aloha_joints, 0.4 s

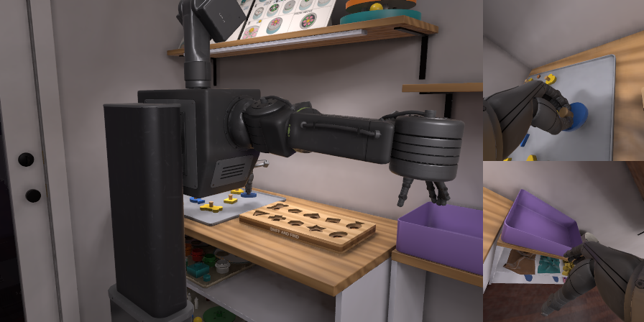R joints 113 97 -116 135 51 -78 74, 401 -399 218, 0 1 -100, 85 -52 0, 81, tips 13 -10 103, 18 89 104, 3 90 105, -11 90 102, -24 88 86. L joints 70 51 -90 86 39 -73 95, 591 351 77, 0 0 -100, -68 -73 0, 9, tips 12 -28 104, 20 -49 105, 5 -50 105, -8 -33 51, -18 -33 46. Torso joints 816. Base. Camera -526 -718 480, 70 69 -18, 70 -71 -1
[1.221, 0.890, -1.571, 1.497, 0.686, -1.277, 1.657, 0.11, 0.012, -0.028, 0.104, 0.020, -0.049, 0.105, 0.005, -0.050, 0.105, -0.008, -0.033, 0.051, -0.018, -0.033, 0.046, 1.973, 1.699, -2.026, 2.355, 0.882, -1.353, 1.290, 1.00, 0.013, -0.010, 0.103, 0.018, 0.089, 0.104, 0.003, 0.090, 0.105, -0.011, 0.090, 0.102, -0.024, 0.088, 0.086, 0.816, 0.000, 0.000, 0.000]

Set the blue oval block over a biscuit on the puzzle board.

[1.287, 0.754, -1.612, 1.500, 0.760, -1.006, 1.203, 0.00, 0.013, -0.038, 0.100, 0.019, -0.044, 0.103, 0.005, -0.046, 0.103, -0.008, -0.033, 0.049, -0.018, -0.033, 0.044, 1.972, 1.699, -2.028, 2.355, 0.880, -1.351, 1.291, 1.00, 0.013, -0.010, 0.103, 0.018, 0.089, 0.104, 0.003, 0.090, 0.105, -0.011, 0.090, 0.102, -0.024, 0.088, 0.086, 0.816, 0.000, 0.000, 0.000]
